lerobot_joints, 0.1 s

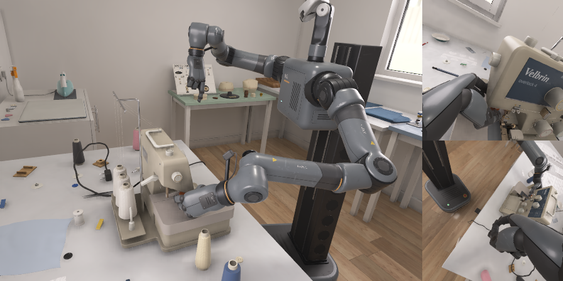R joints 83 52 -53 108 97 -101 -30, 521 -89 1072, 22 -52 -83, -16 82 -55, 0, tips 35 77 95, 30 110 121, 6 40 65, -13 38 60. L joints -8 55 7 105 79 -42 51, 574 399 862, 33 -79 -52, -86 -48 18, 6, tips 16 -30 123, 25 -60 125, 6 -45 64, -14 -43 57. Torso joints 594. Base. Camera 605 1051 1312, -14 -91 -38, -99 12 6
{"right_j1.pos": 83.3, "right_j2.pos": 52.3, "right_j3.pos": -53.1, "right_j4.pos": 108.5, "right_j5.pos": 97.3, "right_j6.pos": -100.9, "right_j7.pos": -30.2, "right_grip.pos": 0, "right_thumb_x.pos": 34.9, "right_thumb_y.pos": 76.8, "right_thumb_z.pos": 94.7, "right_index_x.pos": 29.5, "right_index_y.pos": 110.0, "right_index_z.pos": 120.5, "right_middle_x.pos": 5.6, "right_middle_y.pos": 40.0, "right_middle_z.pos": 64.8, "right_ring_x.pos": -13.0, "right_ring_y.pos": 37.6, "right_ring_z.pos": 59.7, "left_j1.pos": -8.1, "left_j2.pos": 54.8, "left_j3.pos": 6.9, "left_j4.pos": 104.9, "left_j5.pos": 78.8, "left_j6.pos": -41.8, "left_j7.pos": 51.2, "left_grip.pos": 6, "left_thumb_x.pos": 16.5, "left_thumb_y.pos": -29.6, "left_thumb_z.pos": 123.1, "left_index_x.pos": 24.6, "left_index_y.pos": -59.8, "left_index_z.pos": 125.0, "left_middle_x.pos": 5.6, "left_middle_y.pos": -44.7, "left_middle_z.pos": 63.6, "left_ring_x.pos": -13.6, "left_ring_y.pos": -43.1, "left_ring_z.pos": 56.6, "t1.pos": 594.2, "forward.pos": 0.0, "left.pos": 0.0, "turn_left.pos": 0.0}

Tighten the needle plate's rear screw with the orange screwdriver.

{"right_j1.pos": 83.3, "right_j2.pos": 52.4, "right_j3.pos": -53.0, "right_j4.pos": 108.6, "right_j5.pos": 97.4, "right_j6.pos": -100.9, "right_j7.pos": -30.1, "right_grip.pos": 0, "right_thumb_x.pos": 34.9, "right_thumb_y.pos": 76.7, "right_thumb_z.pos": 94.3, "right_index_x.pos": 29.4, "right_index_y.pos": 109.6, "right_index_z.pos": 120.6, "right_middle_x.pos": 5.6, "right_middle_y.pos": 40.0, "right_middle_z.pos": 64.7, "right_ring_x.pos": -12.8, "right_ring_y.pos": 37.7, "right_ring_z.pos": 59.6, "left_j1.pos": -11.8, "left_j2.pos": 53.9, "left_j3.pos": 7.5, "left_j4.pos": 109.2, "left_j5.pos": 69.3, "left_j6.pos": -39.3, "left_j7.pos": 61.3, "left_grip.pos": 0, "left_thumb_x.pos": 21.0, "left_thumb_y.pos": -51.9, "left_thumb_z.pos": 116.0, "left_index_x.pos": 22.7, "left_index_y.pos": -36.5, "left_index_z.pos": 114.9, "left_middle_x.pos": 5.6, "left_middle_y.pos": -44.7, "left_middle_z.pos": 63.6, "left_ring_x.pos": -13.5, "left_ring_y.pos": -43.2, "left_ring_z.pos": 56.6, "t1.pos": 594.2, "forward.pos": 0.0, "left.pos": 0.0, "turn_left.pos": 0.0}
